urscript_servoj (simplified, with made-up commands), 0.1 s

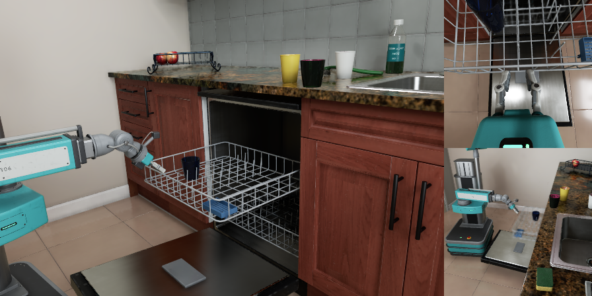R joints -80 2 13 1 -45 -1, 158 623 621, 11 69 -71, 99 -16 0, 26. Torso joints 260. Camera 1173 -156 1062, -64 71 -28, 75 66 -4
servoj([-1.3948, 0.002, 0.013, 0.0172, -0.7918, -0.0223])
rq_move(160)
set_torso([0.260])

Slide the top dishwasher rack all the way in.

set_torso([0.255])
